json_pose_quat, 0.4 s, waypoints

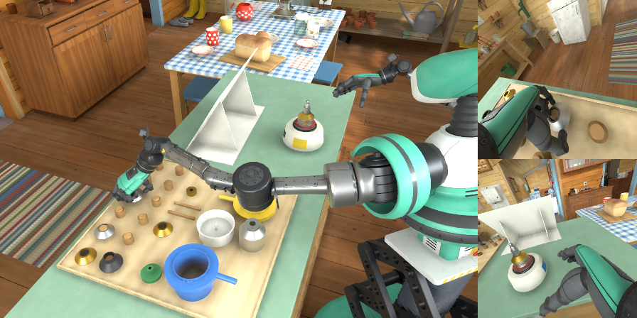R 611 -73 139, -27 71 -65, 92 39 4, 96, tips 15 -12 123, 21 106 124, 4 106 125, -13 107 122, -28 104 102. L 495 765 16, 11 -5 -99, 8 -99 6, 36, tips 15 -12 112, 15 -82 113, 6 -43 74, -10 -41 65, -22 -39 59. Base. Camera -422 748 858, 73 -27 -63, -35 -94 0
{"right": {"position": [0.611, -0.073, 0.139], "rotation": [0.339, -0.495, -0.762, -0.244], "gripper": 0.096, "thumb": [0.015, -0.012, 0.123], "index": [0.021, 0.106, 0.124], "middle": [0.004, 0.106, 0.125], "ring": [-0.013, 0.107, 0.122], "little": [-0.028, 0.104, 0.102]}, "left": {"position": [0.495, 0.765, 0.016], "rotation": [0.029, 0.997, 0.043, 0.056], "gripper": 0.036, "thumb": [0.015, -0.012, 0.112], "index": [0.015, -0.082, 0.113], "middle": [0.006, -0.043, 0.074], "ring": [-0.010, -0.041, 0.065], "little": [-0.022, -0.039, 0.059]}, "base": [0.000, 0.000, 0.000]}

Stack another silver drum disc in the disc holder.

{"right": {"position": [0.612, -0.072, 0.139]}, "left": {"position": [0.497, 0.766, 0.014], "rotation": [0.030, 0.997, 0.042, 0.055], "thumb": [0.015, -0.012, 0.111], "middle": [0.006, -0.044, 0.075], "little": [-0.021, -0.039, 0.059]}}
